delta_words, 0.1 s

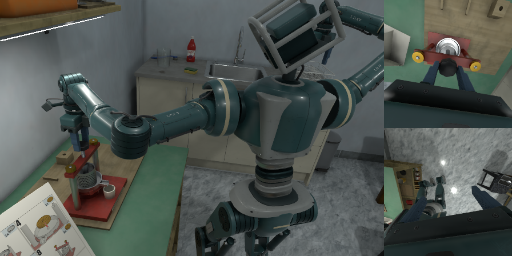R 543 242 1101, 0 100 0, 97 0 25, 110. L -329 489 717, 0 100 0, 16 0 99, 43. Base. Camera 1533, 4 49 87, 100 -8 0

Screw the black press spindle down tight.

R right 1 L right 1 up 2 cw 1 open 15 B500500500
